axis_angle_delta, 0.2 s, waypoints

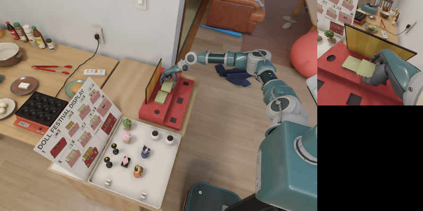R 538 -461 128, 1 35 -94, 100 -1 1, 36, tips 15 11 124, 15 79 125, 6 45 63, -10 42 56, -22 42 51. Base. Camera 379 319 1004, 15 -57 -81, -95 -31 5

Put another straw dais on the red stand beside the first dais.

position: 1.2 -4.7 -3.1; rotation: 0.92 0.39 0.00 0.4; gripper: 2.1; thumb: 0.1 1.4 -0.1; index: 0.1 -1.3 -0.2; middle: 0.0 0.0 0.0; ring: 0.0 0.0 0.0; little: 0.0 0.0 0.0
base: 0.0 0.0 0.0
